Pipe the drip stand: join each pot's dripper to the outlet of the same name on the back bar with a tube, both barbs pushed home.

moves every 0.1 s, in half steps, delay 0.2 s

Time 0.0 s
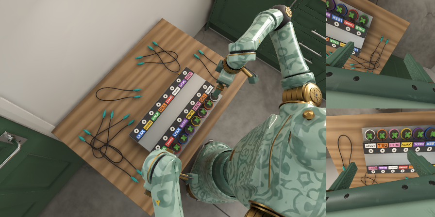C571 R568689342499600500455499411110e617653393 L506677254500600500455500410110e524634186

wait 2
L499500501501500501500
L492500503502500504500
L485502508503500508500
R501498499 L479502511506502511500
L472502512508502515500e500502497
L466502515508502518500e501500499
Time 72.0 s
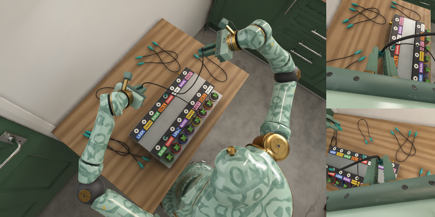C571 R549682368430570513519500598013e644689349 L491696337541569559582500442012e450685241

R567592470 L581528525
R564590470 L579542550499502501500
R552590472 L578550563497502500500
R533590479 L574554567
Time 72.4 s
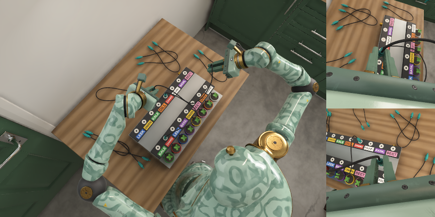C571 R563701362430570514520500598013e665692336 L506700340542570558581500441012e454687248

R510588490 L567560563
R491582497500502500500 L557566556501500501500
R482568502 L541574541
R482554502 L525578529
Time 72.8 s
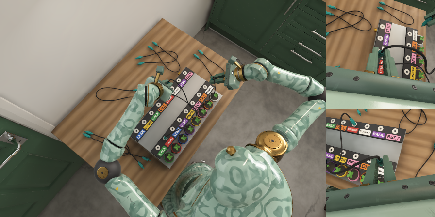C571 R566720360430570514521501598013e672690328 L520713353542571556580500440012e465692261

R489534503 L513572518
R494520500 L509556511
L506536505500500500500
L503520503
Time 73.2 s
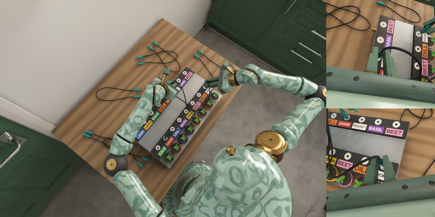C571 R563728360430570514521501598013e671691330 L524727358542571557580500440012e469700264

L501508501
hold
hold
hold
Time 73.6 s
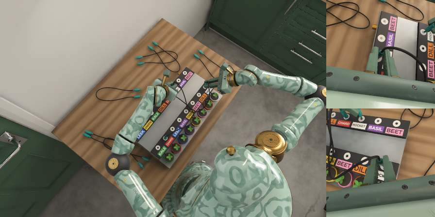C571 R563728360430570514521501598013e671691330 L524730359543571556580500440012e469702264

hold
hold
L499498499
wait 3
R501500501501500499500 L499500499
R504502501 L497502497
R506502503
R506504500 L498502496499500499500
R503508500 L500506497
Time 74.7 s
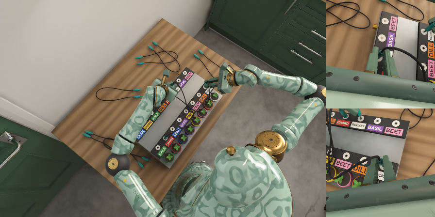C571 R563729361431571515521500598013e671691330 L524731358542571557580500440012e469702264

R501512499 L499514499
R500518500500500497500 L500520500499500501500
R499522501 L499524501
R497530503498500496500 L497532503497500503500
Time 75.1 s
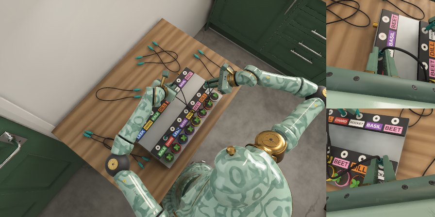C571 R564731361431571515521500598013e671691329 L524732358543571556580499440012e469703264

R496536504497500494500 L496538504494500503500
R496538504496500493500 L497540506
R496536504 L497536506
R496534504 L497538506
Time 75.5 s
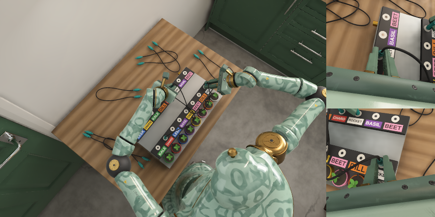C571 R564733361431571516521499598013e670692330 L524734358543571556580500439012e470704264

hold
hold
R497526503497500494500 L497528503
R499516501497500497500 L497516503494500500500
R499506501 L499506501496500499500
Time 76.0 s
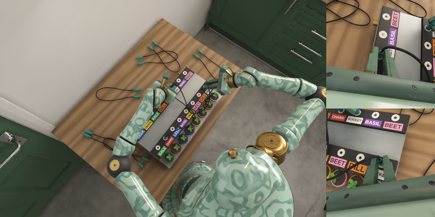C571 R564733361431571516521499598013e670692330 L524734358542571557580501439012e470704264

R500498500499500499500 L499498499499500499500
R500496500 L499496499
L499494499
hold
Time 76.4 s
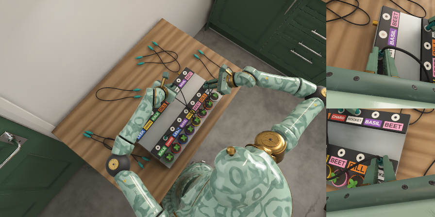C571 R564733361431571515521500598013e671692330 L524734358543571556580499439012e469704263

hold
R501498499501500501518 L499496499501500501518
L499498499
R506496497500500500500 L497496494
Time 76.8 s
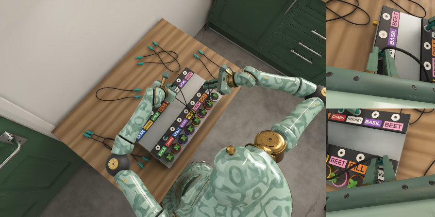C571 R564733361431571514521500598013e671692329 L524734358543571555580499439012e469704264

R511494497 L493494487
R525476494 L484476476
R541458489 L475456465501500501500
R555438486e537472447 L467436453
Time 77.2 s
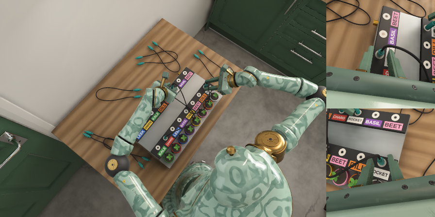C571 R566731361431571515521500598031e673689327 L522733357543571556580500439030e467702262

R559428490 L460424446
R541434509500496500500 L456420442
R516448532499494499500 L452422443499498499500
R479468557497490500500 L439444459497492500500
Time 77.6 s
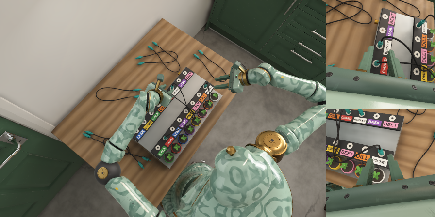C571 R577718359431571515521499598031e679684317 L515719347542571557580501440030e458695253

R447484571499488501500 L426472477497484500500
R418492563500486500500 L408506496497472500500
R402492545500488500500 L394528510496464502490
R391490531501488501500e396544584 L387532515496462502500
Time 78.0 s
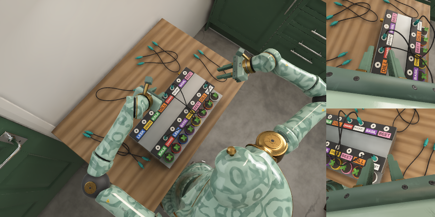C571 R571712371430571509513501599031e668692333 L502709340537571560585500447030e451691244

R387492523501488501500 L384526518497460503500
R384492515501488501500 L383520516497460503500
R383492508501488501500 L384514518497460500500
R384492495501486501500 L382512518497460500500
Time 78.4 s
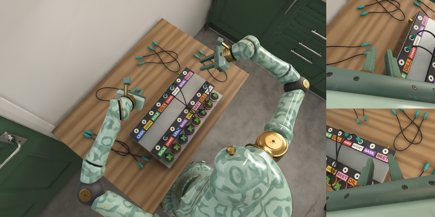C571 R549711377430571502503501600031e646699348 L478715343519573566596500472020e449692240

R386494481501486501500 L382516518496460502500
R392496472501488501500 L389526516496460502500
R400494469501490501500 L396540514497460500500
R423496474501492501500 L404560514497460500500
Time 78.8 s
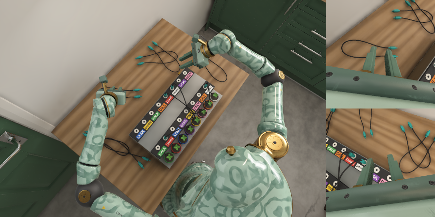C571 R525709375430571494493501600031e624700355 L454719347500575566600500500020e449692241

R449496482501494501500 L411576512497460500500
R476498491 L425582512499464501500
R493498496 L440582512499468501500
L459578511499480501500
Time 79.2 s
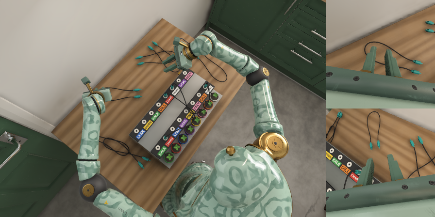C571 R511709371430571491487500599031e613699356 L434731350482576562596500528020e452697246

L479572511499490501500
L493556507
L500536506
L500516503
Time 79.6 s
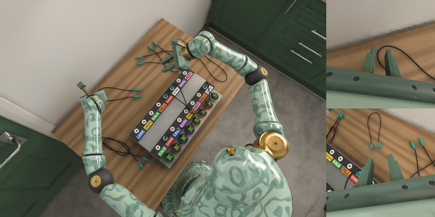C571 R510709371430570491488500599031e613699356 L426747353474577559592501540020e456704250

hold
hold
L501498499
hold
